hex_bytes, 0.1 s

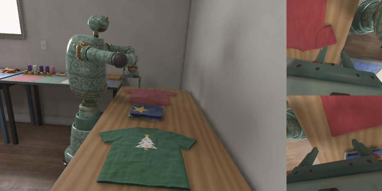R -75 364 1371, -2 100 0, 100 2 -8, 110. L -135 338 1684, -4 100 0, -100 -4 7, 44. Base. Camera 501, 1 30 95, 100 -5 0

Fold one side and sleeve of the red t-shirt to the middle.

7FE8028858008008000007FA7F18A27DB7F17FF998800800800
